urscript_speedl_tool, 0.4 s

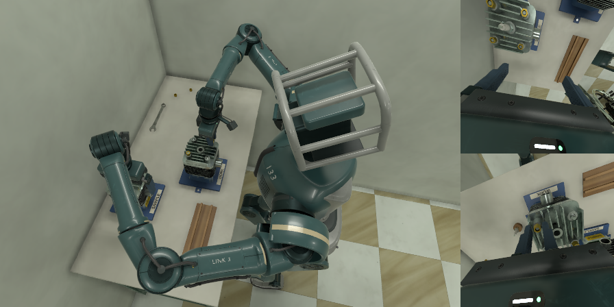R -58 819 590, 0 100 0, -29 0 -96, 21. L -279 739 363, 0 100 0, 98 1 -21, 110. Base. Camera 1016, 1 84 54, 100 -1 0

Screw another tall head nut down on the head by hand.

speedl(in_tool([0.000, 0.000, 0.000, 0.00, 0.01, -2.04]), a=5) # right
rq_move(207) # right
speedl(in_tool([0.000, 0.000, 0.000, 0.00, 0.00, 0.00]), a=5) # left
rq_move(0) # left
set_base([0.000, 0.000, 0.000])
